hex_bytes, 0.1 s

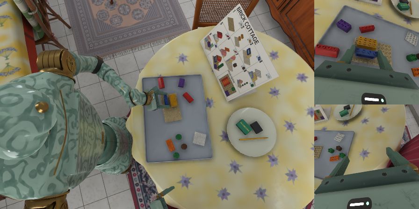R 93 873 -208, 70 64 30, 40 0 -92, 110. L 56 973 276, 77 62 13, 17 -1 -99, 63. Base. Camera 1039, 1 97 25, 100 -1 0

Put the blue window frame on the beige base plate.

8008008008008008000007F380080E800800800854800800800
